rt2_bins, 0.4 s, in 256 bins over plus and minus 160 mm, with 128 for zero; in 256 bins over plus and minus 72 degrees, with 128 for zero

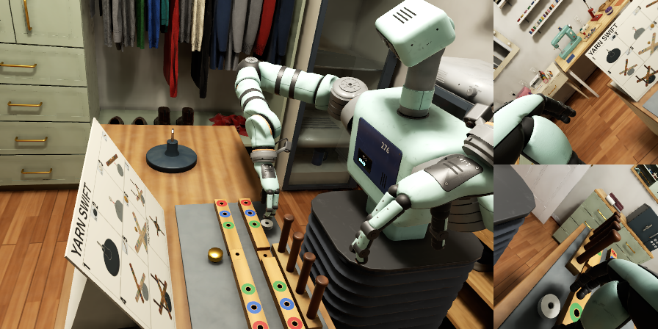R 344 -40 62, 1 0 -100, 3 100 0, 45, tips 12 11 104, 17 68 105, 3 68 105. L 381 433 371, 0 0 -100, -100 0 0, 81, tips 13 10 103, 18 -89 104, 3 -90 105. Base. Camera 647 684 626, -27 -83 -50, -96 24 13

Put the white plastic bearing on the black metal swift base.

0 123 136 126 128 128 132 114 128 128 128 128 128 128 128 128 128 128 128 128 128 128 128 0 128 128 128 128 128 128 128 128 128 128 128 128
